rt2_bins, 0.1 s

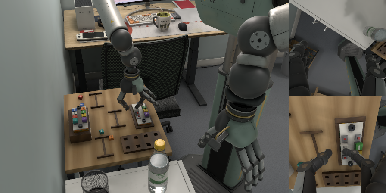R 358 -213 874, 0 0 -100, -89 46 0, 24, tips 0 -22 145, 23 102 129, 0 19 146, -23 101 131. L 484 308 1095, 0 0 -100, 0 -100 0, 126, tips 0 76 145, 23 -74 147, 0 -74 147, -23 -74 147. Camera 935 525 1629, -53 -60 -60, -76 65 1

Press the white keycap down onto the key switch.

0 122 130 133 128 128 128 200 128 128 128 128 128 128 128 128 128 128 128 128 128 128 128 128 128 128 0 128 128 128 128 128 128 128 128 128 128 128 128
